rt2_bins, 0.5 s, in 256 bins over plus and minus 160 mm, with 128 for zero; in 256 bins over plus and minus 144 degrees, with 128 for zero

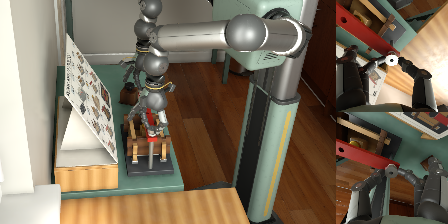R 434 -78 190, 1 0 -100, 19 -98 0, 26, tips 0 -24 145, 23 85 142, 0 20 146, -23 85 142. L 500 165 191, 0 0 -100, -34 94 0, 26, tips 0 23 145, 23 -80 144, 0 -21 146, -23 -85 142. Base. Camera 1033 1304 1078, -38 -74 -55, -91 42 6

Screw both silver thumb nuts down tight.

0 128 128 128 128 128 72 233 128 128 128 128 127 129 128 128 128 128 124 130 127 128 128 128 128 72 233 128 128 128 128 129 128 128 128 128 128 134 132 128 128 128
